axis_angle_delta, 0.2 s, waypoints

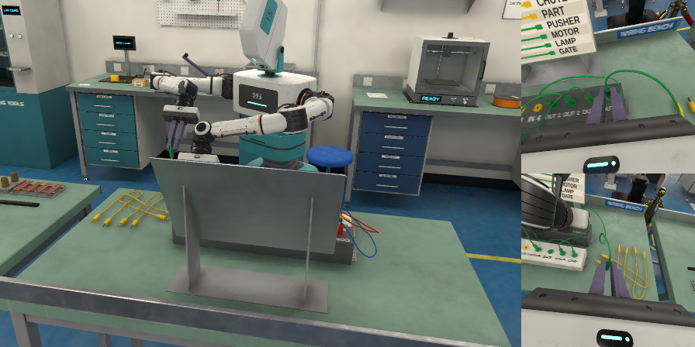R 529 -74 208, 65 37 -67, 51 -86 2, 12. L 669 170 119, 64 37 -67, 50 -87 -1, 12. Base. Camera 1434 1078 725, -71 -58 -39, -64 77 3

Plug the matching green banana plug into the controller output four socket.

right position: 0.0 0.0 0.0; gripper: 0.0
left position: 0.0 0.0 -0.2; rotation: -0.88 0.44 0.16 0.1; gripper: 0.0
base: 0.0 0.0 0.0
